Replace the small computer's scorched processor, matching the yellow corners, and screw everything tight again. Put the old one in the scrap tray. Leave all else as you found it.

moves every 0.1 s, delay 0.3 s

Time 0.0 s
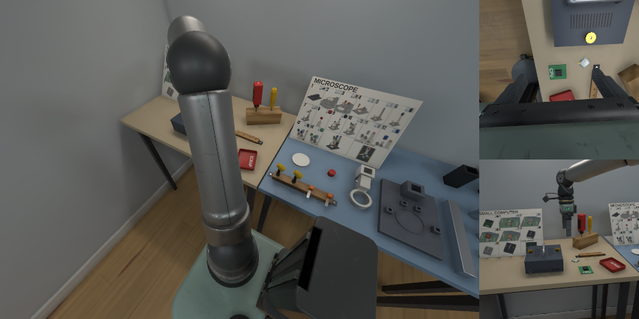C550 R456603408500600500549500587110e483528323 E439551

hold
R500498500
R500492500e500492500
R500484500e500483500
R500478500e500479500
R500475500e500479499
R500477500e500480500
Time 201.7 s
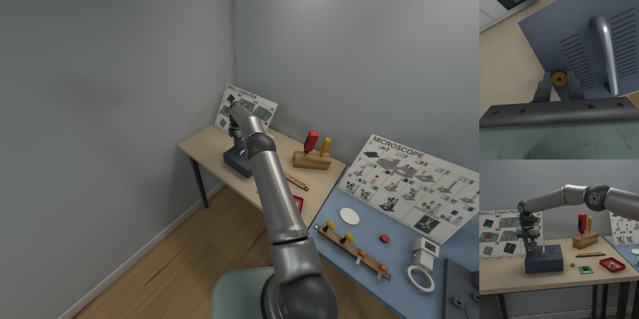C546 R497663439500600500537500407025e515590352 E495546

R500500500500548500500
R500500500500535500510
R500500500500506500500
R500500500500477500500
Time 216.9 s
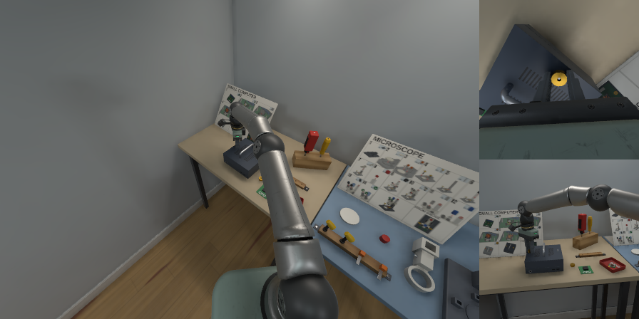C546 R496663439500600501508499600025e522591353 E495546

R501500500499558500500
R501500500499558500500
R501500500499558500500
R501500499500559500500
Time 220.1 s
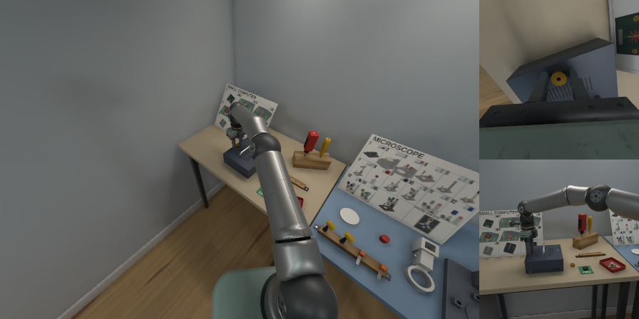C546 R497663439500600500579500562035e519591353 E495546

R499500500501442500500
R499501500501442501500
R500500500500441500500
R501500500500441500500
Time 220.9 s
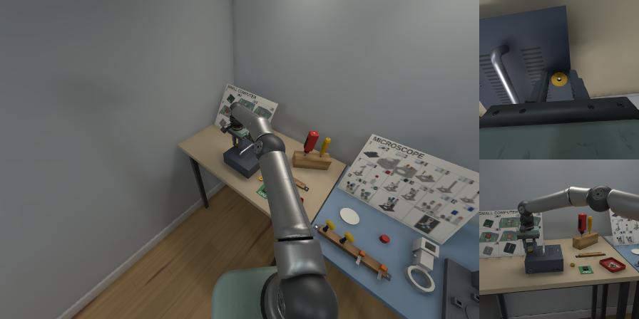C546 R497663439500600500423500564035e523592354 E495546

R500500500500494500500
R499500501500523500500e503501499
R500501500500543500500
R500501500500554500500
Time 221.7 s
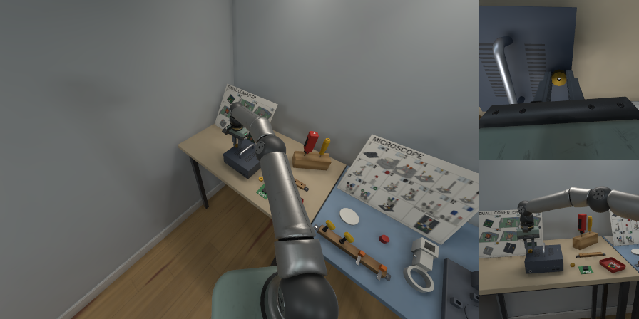C546 R496664439500600500428500569023e524593354 E495546

R500501500500558500500
R500501500500558500500
R501501500500558500500
R501501500499559500500
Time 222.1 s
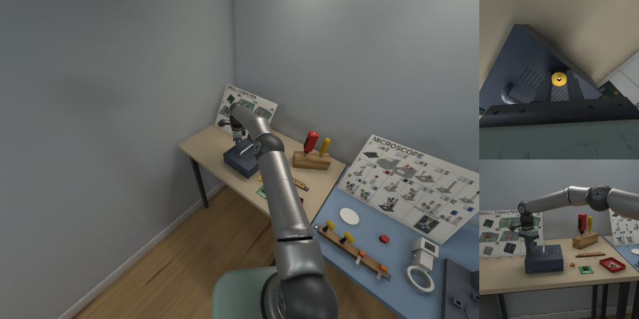C546 R496664439500600500508500600023e522592354 E495546

R500501500499559500500
R500501500499558500500
R500501500500558500500
R500501500500558500500
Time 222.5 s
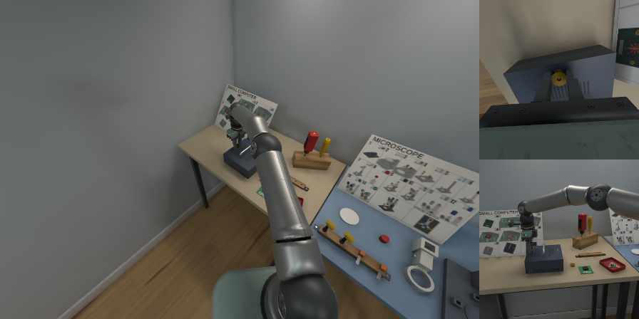C546 R497664440500600500576500565023e520591353 E495546

R500500500499558500500
R500500500499558500500
R500500500500559500500
R500500500500559500500
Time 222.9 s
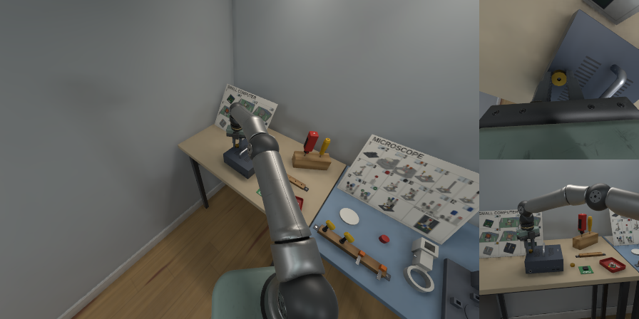C546 R496664439500600500596500471023e518590353 E495546

R500500500500558500500
R500500500500558500500
R500500500500558500500
R500500500499557500500
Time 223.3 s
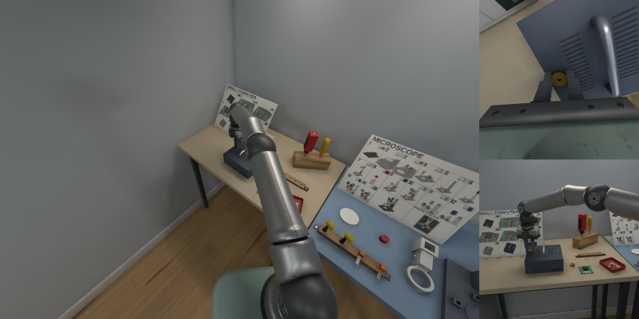C546 R497664439500600500537500407023e515591352 E495546

R500500500499550500500
R500500500500539500500
R501501500500523499500
hold
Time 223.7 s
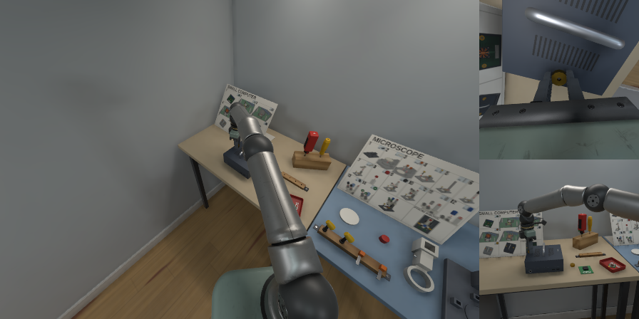C546 R496664439500600500455499411024e513591352 E495546

R500501500500502500500
hold
hold
R500500500500509500500
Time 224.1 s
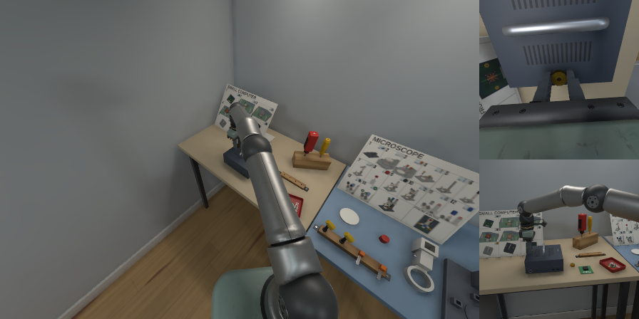C546 R497664439500600500433500426025e512591352 E495546

R500500500500516500500
R500500500500518500500
R500500500500518500500
R500500500500511500500
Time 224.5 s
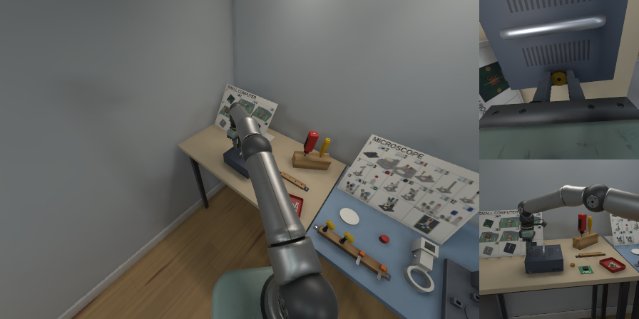C546 R497664439500600500427500432025e512591351 E495546

hold
hold
R500500501500500500513
hold
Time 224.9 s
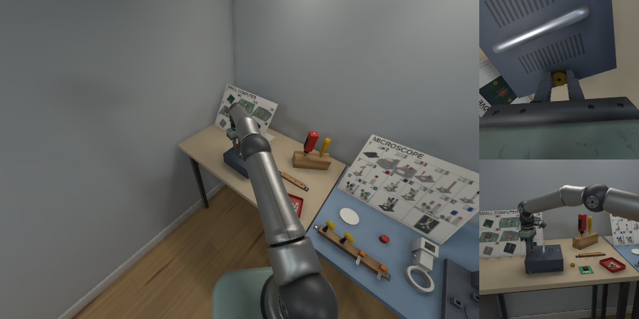C546 R497664439500600500415500448024e512590351 E495546

hold
hold
hold
hold
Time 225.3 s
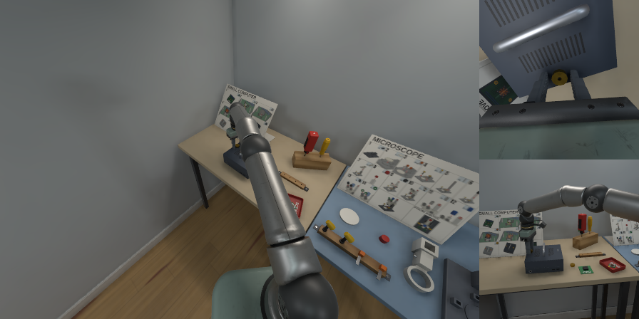C546 R497664439500600500414500448037e512591351 E495546

R500489499
R500478499
R503472496
R506474492500498500500e506473492
R508480489500488500500
R509490487500477500500
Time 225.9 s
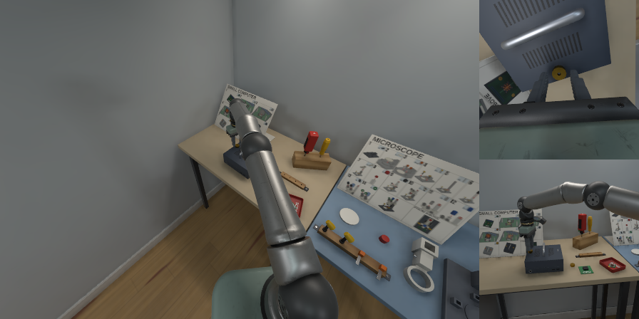C546 R497658439500600500415500448037e512588351 E495546

R512497483500465500500
R516500478500456500500
R518502473500452500500
R520503471500451500500
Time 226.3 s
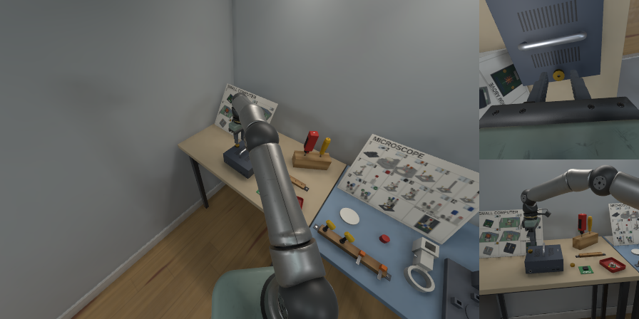C546 R500650434500600500430500428037e514576347 E495546

R520503470500452500500
R520503470500452500500
R520504470499451500500e527478486
R521504470499451500500e528481486
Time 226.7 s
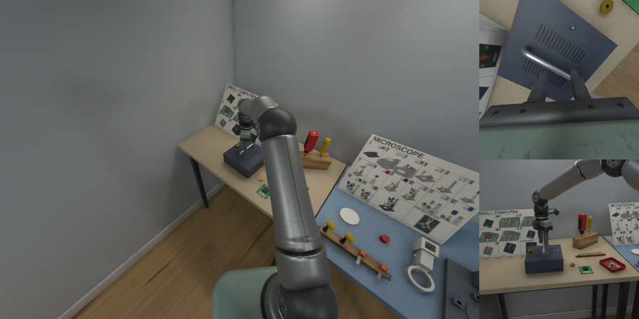C546 R508651422500600500496500400037e521560340 E495546

R521503471500452500500e526483485
R519503471500452500500e525485485
R517504475500452500500e523489488
R514506480500453500500e521494491
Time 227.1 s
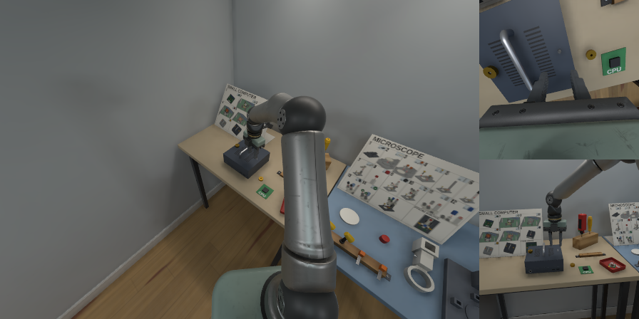C546 R517653408500600500565500424037e532550333 E495546

R512509483500462500500e518497495
R511514484499473500500e514499498
R509523487499485500500e509504503
R507530490e504509507
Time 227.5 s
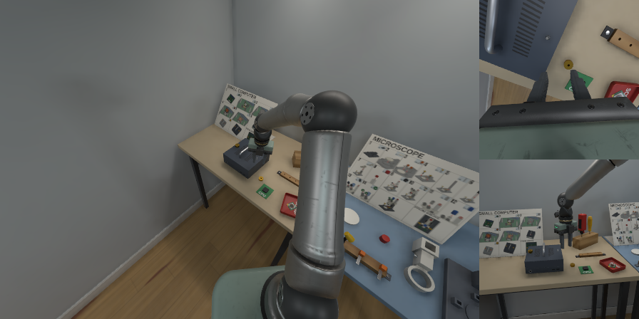C546 R524655398500600501599500485037e543545327 E495546

R504527494e502509508
R502518498e500507508
R500510499e500504505
R500503500e500501501
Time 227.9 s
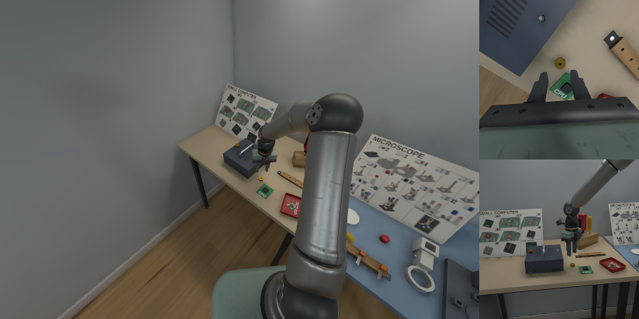C546 R528666393500600500600500505037e547546328 E495546

hold
hold
hold
R499508500
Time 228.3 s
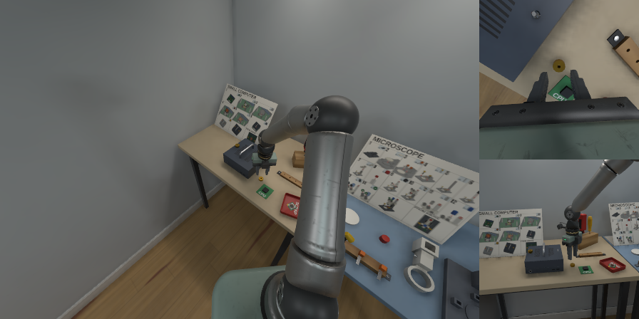C546 R528670393500600500600500504037e547549330 E495546

R500517501
R500523501
R500524500501500499500
R500519500
R500512500500500500500
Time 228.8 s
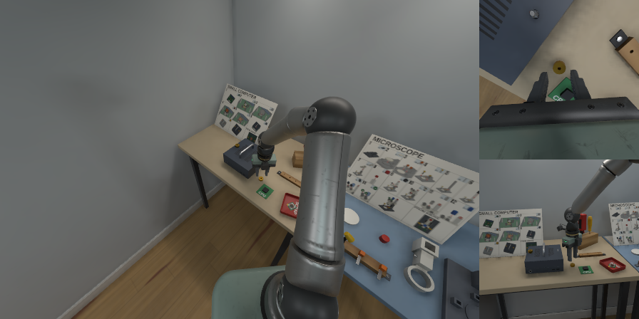C546 R528673393500600500600500504037e547551332 E495546

R501506500
R500502500
hold
hold
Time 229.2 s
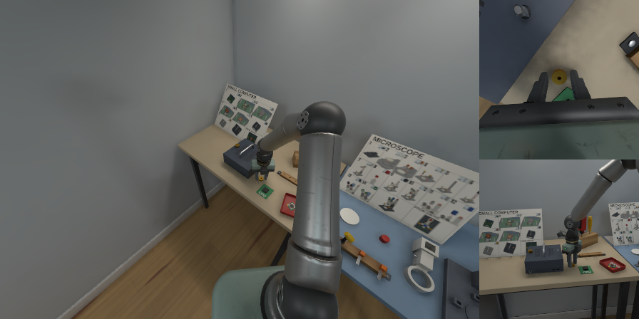C546 R528681393500600500600500504037e546555336 E495546

R500500500500500500463
hold
hold
hold
hold
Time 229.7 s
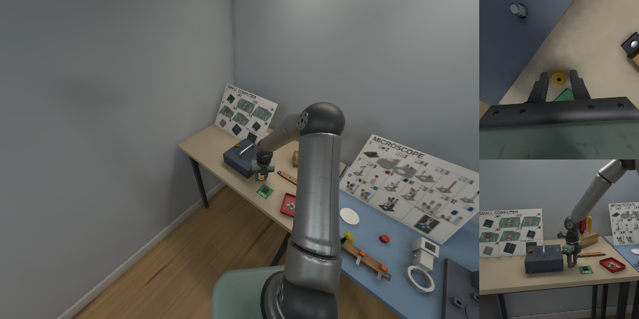C546 R528682393500600500600500504025e546555336 E495546

hold
R500487501
R500476502500497500500
R499474504500484500500
R498479507500469500500
R498481509500457500500e519501497
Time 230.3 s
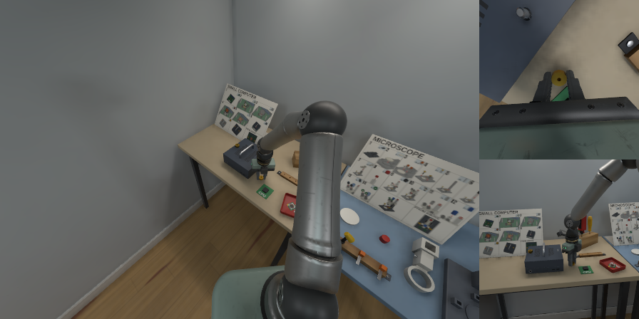C546 R528678393500600500600500505024e546554335 E495546

R497480511500451500500e521504498
R497480512500449500500
R496480513500448500500
R496481512500448500500
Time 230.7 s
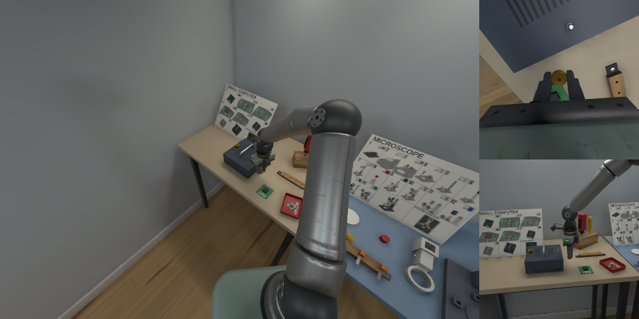C546 R527670396500600500589500546024e551551332 E495546

R497481512500448500500
R497480512500448500500
R497480513500448500500
R497481513500448500500e513513505
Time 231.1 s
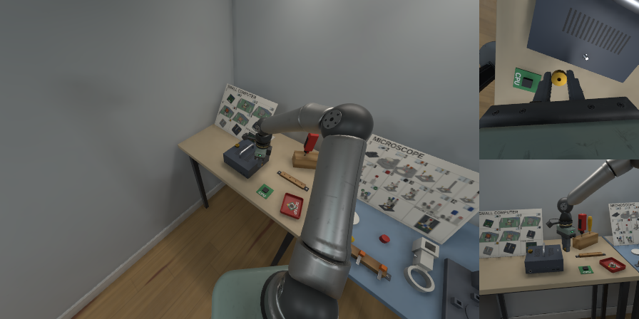C546 R526660402500600500520500598024e558554332 E495546

R497482512500448501500
R498485510500448501500
R497489508500450500500
R498493506501456500500
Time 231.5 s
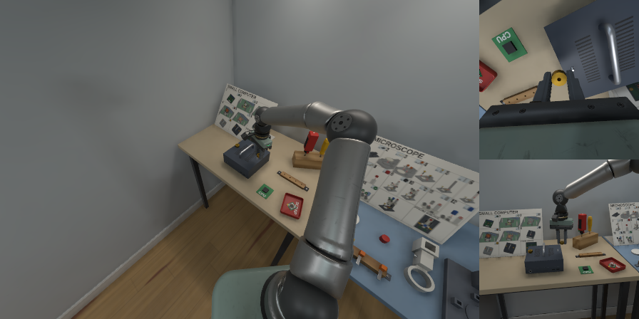C546 R525651407500600500444500583024e564558333 E495546

R499497504501465500500
R499502505500480500500
R497507507
R498513506
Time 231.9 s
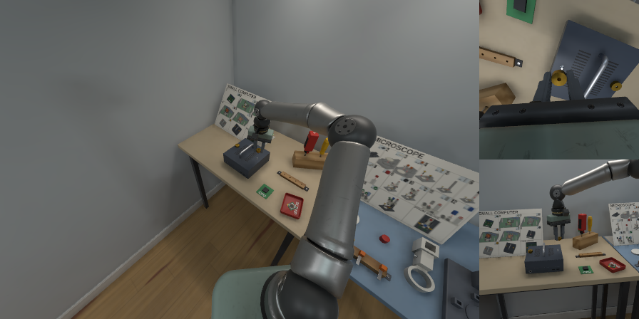C546 R524646411500600500404500526024e567563335 E495546

R499516502
R500510501
hold
hold
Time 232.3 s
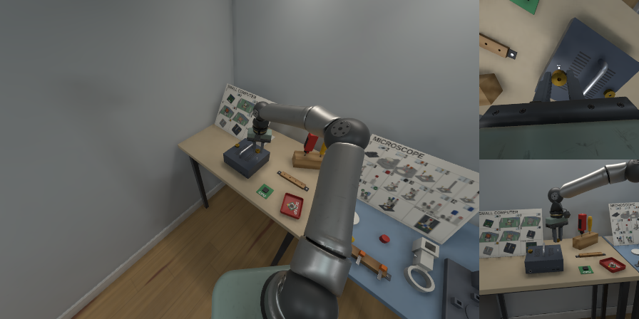C546 R523650413500600500401500515024e567567338 E495546

R501511501e503508503
R501520502
R501519503
R500512502
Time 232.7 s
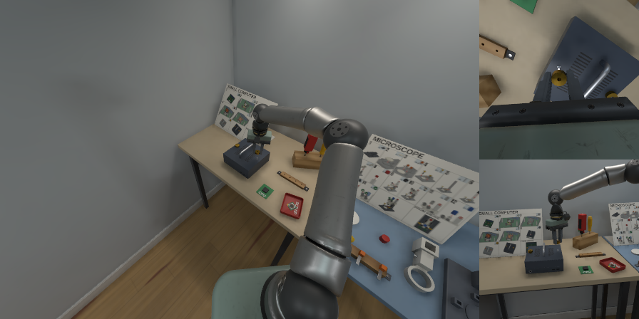C546 R523652413500600500401500515024e567568338 E495546

R500509501
R500507500
R500506500
R500505500
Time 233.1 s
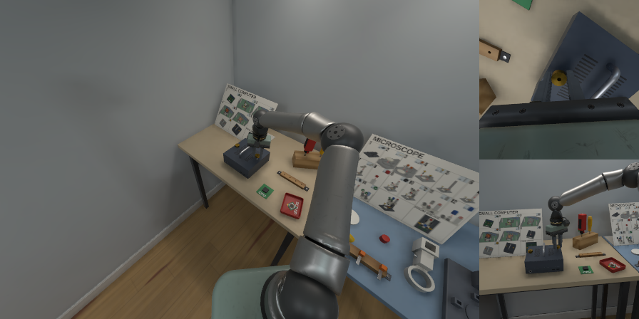C546 R523660414500600500401500516024e567572340 E495546

R500503500
hold
hold
R500501500500515500500
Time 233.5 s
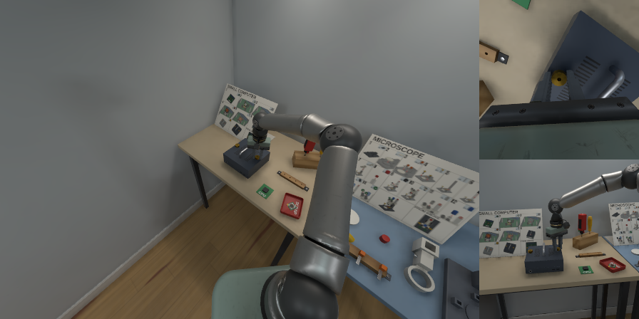C546 R523662414500600500401500516024e567573341 E495546

R500501500500531500500
R500501500500544500500e492492499
R500501500500554500500
R500501501500558500500
R500501501500558500500
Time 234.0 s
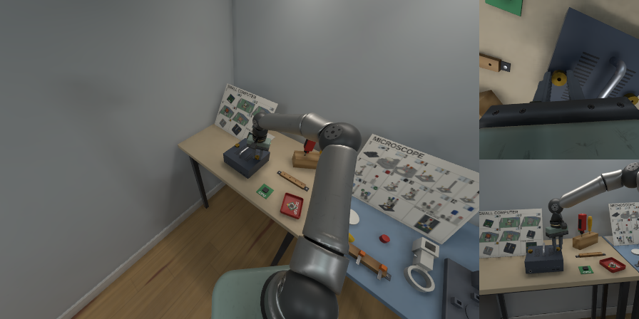C546 R523662414500600500407500538024e566572341 E495546

R500501501499558500500e487491499
R500501501499558500500
R500501501500558499500
R501501501500558499500
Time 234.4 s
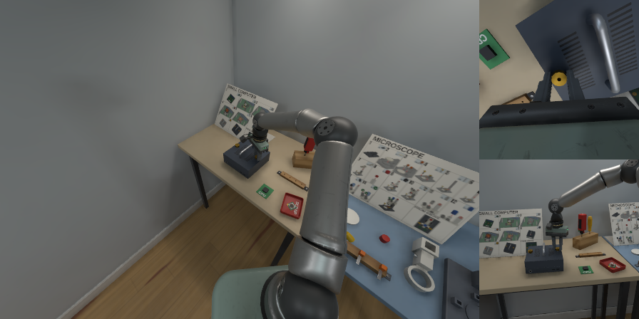C546 R523662414500600500467499595024e560566340 E495546

R501501501499558500500e486493499
R501501501500558500500
R501501501500558500500
R501501501499558500500
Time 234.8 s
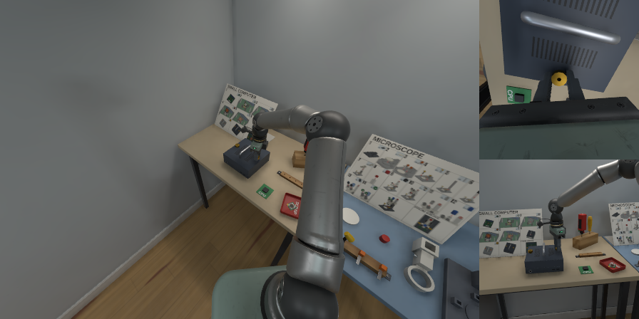C546 R523662414500600500553500585024e553562339 E495546

R501501501499558499500e484496499
R501501501500559499500
R501500501500559500500
R501500501500558500500
